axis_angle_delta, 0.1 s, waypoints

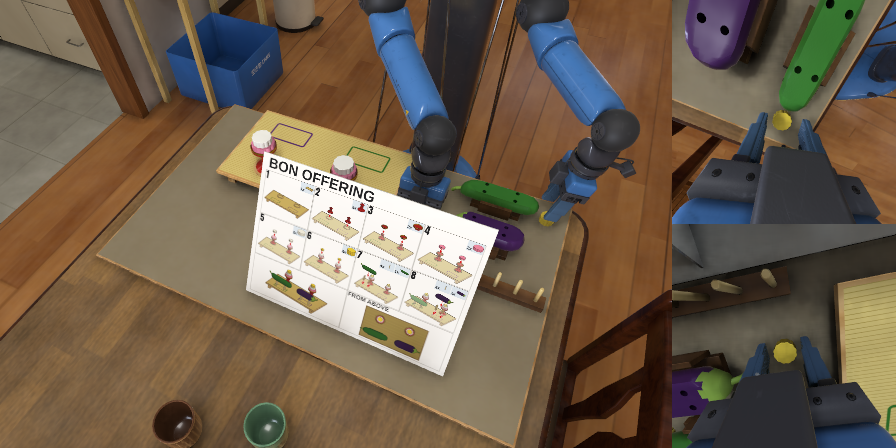R 455 104 748, 18 0 -98, 0 -100 0, 46. L 322 358 782, 5 -17 -98, -96 -26 0, 46. Base. Camera 1095 247 1595, -53 -29 -80, -44 90 -3

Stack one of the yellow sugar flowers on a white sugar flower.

right position: 0.0 0.0 0.0; rotation: -0.66 0.75 0.05 0.6; gripper: 2.6
left position: 0.0 0.0 0.0; rotation: -0.55 0.12 0.82 0.4
base: 0.0 0.0 0.0
